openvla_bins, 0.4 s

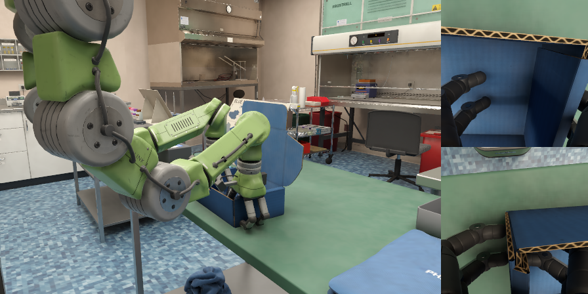R 64 199 879, -4 95 31, -48 -29 83, 12, tips 19 -16 127, 18 13 126, -18 13 126, -18 -15 126. L -16 145 1063, -1 97 25, -54 -21 81, 68, tips 19 41 143, 18 -43 142, -18 -40 142, -18 41 142. Base. Camera 383, -1 -98 -21

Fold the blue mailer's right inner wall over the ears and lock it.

129 130 125 141 127 136 0 128 133 128 128 122 127 128 122 126 128 133 127 128 128 128 128 128 128 107 128 128 128 128 129 128 128 126 128 128 128 128 128 128 128
